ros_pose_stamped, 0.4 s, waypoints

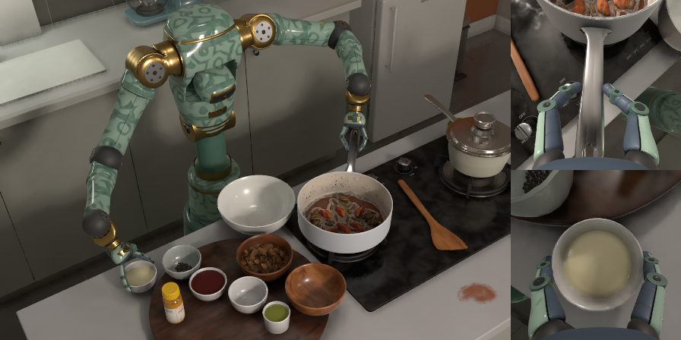R 385 -405 27, 48 32 -82, 56 -83 0, 83, tips 0 -49 96, 0 50 96. L 379 252 131, 41 -40 -82, -70 -72 0, 20, tips 0 12 97, 0 -19 97. Camera 1507 -685 1236, -68 38 -63, 52 85 -5
right_pose: {position: {x: 0.3847, y: -0.4046, z: 0.0268}, orientation: {x: -0.913, y: -0.278, z: -0.287, w: 0.087}}
right_gripper: {position: 0.0832}
right_thumb: {thumb_x: 0.0000, thumb_y: -0.0494, thumb_z: 0.0963}
right_index: {index_x: 0.0000, index_y: 0.0504, index_z: 0.0958}
left_pose: {position: {x: 0.3794, y: 0.2517, z: 0.1315}, orientation: {x: 0.884, y: -0.357, z: 0.279, w: 0.114}}
left_gripper: {position: 0.0205}
left_thumb: {thumb_x: 0.0000, thumb_y: 0.0123, thumb_z: 0.0966}
left_index: {index_x: 0.0000, index_y: -0.0190, index_z: 0.0968}

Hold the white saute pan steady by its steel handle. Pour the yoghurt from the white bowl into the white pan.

right_pose: {position: {x: 0.3848, y: -0.4048, z: 0.0260}, orientation: {x: -0.913, y: -0.278, z: -0.287, w: 0.087}}
right_gripper: {position: 0.0647}
right_thumb: {thumb_x: 0.0000, thumb_y: -0.0217, thumb_z: 0.1005}
right_index: {index_x: 0.0000, index_y: 0.0062, index_z: 0.0969}
left_pose: {position: {x: 0.3796, y: 0.2525, z: 0.1317}, orientation: {x: 0.884, y: -0.357, z: 0.279, w: 0.114}}
left_gripper: {position: 0.0000}
left_thumb: {thumb_x: 0.0000, thumb_y: 0.0035, thumb_z: 0.0930}
left_index: {index_x: 0.0000, index_y: -0.0016, index_z: 0.0918}
